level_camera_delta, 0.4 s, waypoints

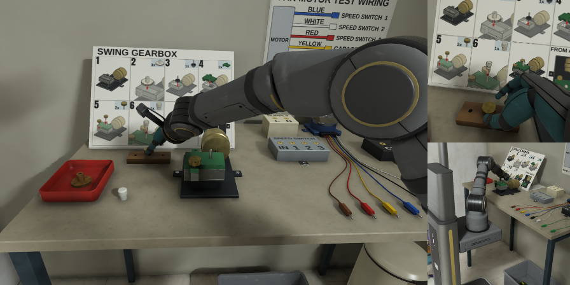R -148 286 573, -63 76 15, 19 -3 98, 21, tips 13 16 104, 13 63 105, 5 36 62. Base. Camera 1179, 2 42 91, 100 -4 0

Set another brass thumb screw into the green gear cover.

R492510502500500500501t500500500i500500500m500501499
